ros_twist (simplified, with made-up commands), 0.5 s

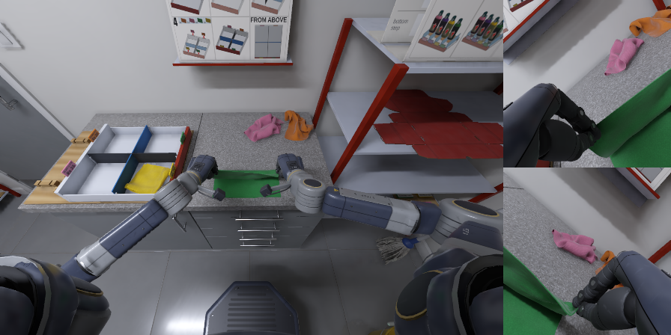R 513 -105 91, 39 5 -92, 91 11 40, 0, tips 14 42 124, 23 45 124, 7 47 126, -10 43 56, -22 42 51. L 509 138 89, 39 -8 -92, -90 19 -40, 0, tips 15 -47 123, 23 -47 124, 6 -54 126, -10 -43 56, -22 -42 51. Base. Head 0 52. Camera 108 0 633, 61 0 -79, 0 -100 0

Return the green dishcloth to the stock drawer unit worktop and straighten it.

right_twist: {linear: {x: -0.046, y: -0.001, z: -0.052}, angular: {x: 0.01, y: -0.08, z: 0.02}}
right_gripper: {position: 0.000}
right_thumb: {thumb_x: 0.000, thumb_y: 0.000, thumb_z: 0.000}
right_index: {index_x: 0.000, index_y: 0.000, index_z: 0.000}
right_middle: {middle_x: 0.000, middle_y: 0.000, middle_z: 0.000}
right_ring: {ring_x: 0.000, ring_y: 0.000, ring_z: 0.000}
right_little: {little_x: 0.000, little_y: 0.000, little_z: 0.000}
left_twist: {linear: {x: -0.047, y: 0.000, z: -0.052}, angular: {x: -0.02, y: -0.08, z: -0.01}}
left_gripper: {position: 0.000}
left_thumb: {thumb_x: 0.000, thumb_y: 0.000, thumb_z: 0.000}
left_index: {index_x: 0.000, index_y: 0.000, index_z: 0.000}
left_middle: {middle_x: 0.000, middle_y: 0.000, middle_z: 0.000}
left_ring: {ring_x: 0.000, ring_y: 0.000, ring_z: 0.000}
left_little: {little_x: 0.000, little_y: 0.000, little_z: 0.000}
cmd_vel: {linear: {x: 0.000, y: 0.000}, angular: {z: 0.000}}
head: {pan: 0.00, tilt: 0.00}
